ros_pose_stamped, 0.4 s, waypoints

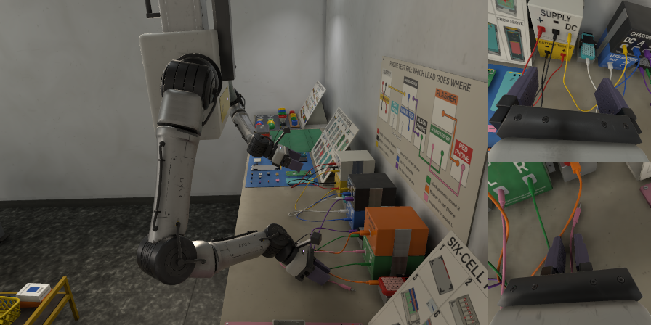R 351 -220 22, 80 -14 -58, -18 -98 0, 18. L 325 277 167, 90 -1 -43, -1 -100 0, 94. Base. Camera 219 -995 681, -8 93 -37, 100 6 -6
right_pose: {position: {x: 0.3513, y: -0.2199, z: 0.0225}, orientation: {x: 0.886, y: -0.081, z: 0.455, w: 0.039}}
right_gripper: {position: 0.0179}
left_pose: {position: {x: 0.3253, y: 0.2773, z: 0.1673}, orientation: {x: 0.846, y: -0.004, z: 0.533, w: 0.003}}
left_gripper: {position: 0.0935}
base: {forward: 0.0000, left: 0.0000, turn_left: 0.000}

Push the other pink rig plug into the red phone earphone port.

right_pose: {position: {x: 0.3512, y: -0.2204, z: 0.0218}, orientation: {x: 0.887, y: -0.083, z: 0.452, w: 0.040}}
right_gripper: {position: 0.0016}
left_pose: {position: {x: 0.3252, y: 0.2773, z: 0.1672}, orientation: {x: 0.846, y: -0.004, z: 0.533, w: 0.002}}
base: {forward: 0.0000, left: 0.0006, turn_left: 0.000}
